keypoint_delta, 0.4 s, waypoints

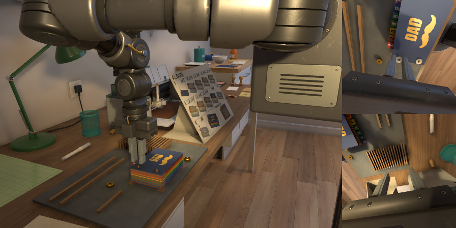R -153 221 975, 0 100 0, -90 0 43, 50. L -100 337 693, 0 100 0, 89 0 -45, 16. Base. Camera 422, -1 29 96, 100 2 0

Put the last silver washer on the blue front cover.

R500500501 L499503498494501503505500497 B500500500
